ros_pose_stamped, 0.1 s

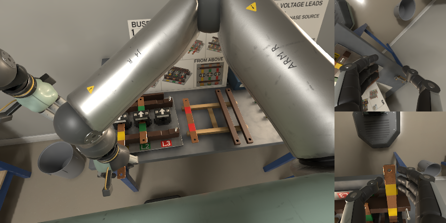R 295 116 51, 3 1 -100, 0 100 1, 32, tips 0 -26 145, 23 24 147, 0 24 147, -23 25 146. L 476 280 174, 33 4 -94, 72 63 28, 54, tips 0 37 145, 23 -35 147, 0 -35 147, -23 -35 147. Base. Head -9 56. Camera 124 -8 593, 55 -9 -83, -16 -99 0
right_pose: {position: {x: 0.2954, y: 0.1161, z: 0.0511}, orientation: {x: -0.002, y: 1.000, z: 0.007, w: 0.017}}
right_gripper: {position: 0.0322}
right_thumb: {thumb_x: 0.0000, thumb_y: -0.0258, thumb_z: 0.1447}
right_index: {index_x: 0.0230, index_y: 0.0243, index_z: 0.1466}
right_middle: {middle_x: 0.0000, middle_y: 0.0241, middle_z: 0.1469}
right_ring: {ring_x: -0.0230, ring_y: 0.0250, ring_z: 0.1464}
left_pose: {position: {x: 0.4763, y: 0.2800, z: 0.1742}, orientation: {x: 0.419, y: 0.892, z: 0.089, w: 0.143}}
left_gripper: {position: 0.0537}
left_thumb: {thumb_x: 0.0000, thumb_y: 0.0367, thumb_z: 0.1450}
left_index: {index_x: 0.0230, index_y: -0.0347, index_z: 0.1467}
left_middle: {middle_x: 0.0000, middle_y: -0.0347, middle_z: 0.1467}
left_ring: {ring_x: -0.0230, ring_y: -0.0347, ring_z: 0.1467}
base: {forward: 0.0000, left: 0.0000, turn_left: 0.000}
head: {pan: -0.156, tilt: 0.976}

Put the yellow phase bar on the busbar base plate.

right_pose: {position: {x: 0.2850, y: 0.1157, z: 0.0514}, orientation: {x: -0.002, y: 1.000, z: 0.000, w: 0.018}}
right_thumb: {thumb_x: 0.0000, thumb_y: -0.0264, thumb_z: 0.1447}
right_index: {index_x: 0.0230, index_y: 0.0245, index_z: 0.1465}
right_middle: {middle_x: 0.0000, middle_y: 0.0243, middle_z: 0.1468}
right_ring: {ring_x: -0.0230, ring_y: 0.0240, ring_z: 0.1464}
left_pose: {position: {x: 0.4770, y: 0.2794, z: 0.1741}, orientation: {x: 0.419, y: 0.892, z: 0.090, w: 0.142}}
left_gripper: {position: 0.0544}
left_thumb: {thumb_x: 0.0000, thumb_y: 0.0366, thumb_z: 0.1451}
left_index: {index_x: 0.0230, index_y: -0.0351, index_z: 0.1463}
left_middle: {middle_x: 0.0000, middle_y: -0.0351, middle_z: 0.1463}
left_ring: {ring_x: -0.0230, ring_y: -0.0351, ring_z: 0.1463}
head: {pan: -0.154, tilt: 0.976}
